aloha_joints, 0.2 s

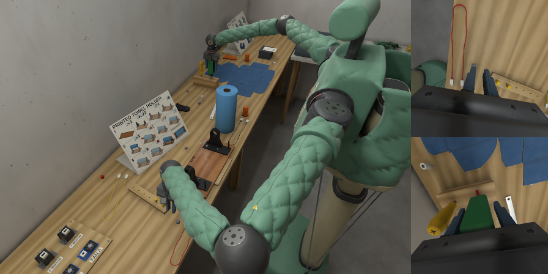R joints 90 56 -110 67 -81 71 -80, 890 -618 160, 1 2 -100, -100 0 -1, 62. L joints 97 82 -123 121 69 -74 -45, 554 532 122, 0 17 -99, 100 0 0, 17. Torso joints 847. Base. Camera 146 1041 1098, 32 -67 -67, -90 -43 -1
[1.692, 1.431, -2.143, 2.118, 1.199, -1.291, -0.792, 0.16, 1.571, 0.973, -1.913, 1.174, -1.421, 1.238, -1.396, 0.57, 0.847, 0.000, 0.000, 0.000]

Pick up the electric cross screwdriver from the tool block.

[1.692, 1.431, -2.143, 2.118, 1.199, -1.291, -0.792, 0.16, 1.572, 0.973, -1.913, 1.175, -1.421, 1.239, -1.395, 0.20, 0.847, 0.000, 0.000, 0.000]
